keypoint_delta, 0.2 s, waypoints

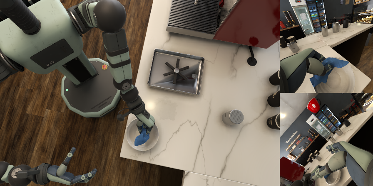R -182 681 -74, 74 -5 67, 66 19 -73, 81, tips 13 -10 103, 18 89 104, 3 90 105, -11 90 102. L 16 867 25, -20 80 -57, -94 0 33, 0, tips 14 -32 103, 14 -46 104, 5 -38 53, -9 -37 47. Camera 978, 0 98 22, 100 0 0

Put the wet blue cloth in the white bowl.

R500500500501500501501500501 L493500492500501501500501501t506463475i509537472m500500500r500500501
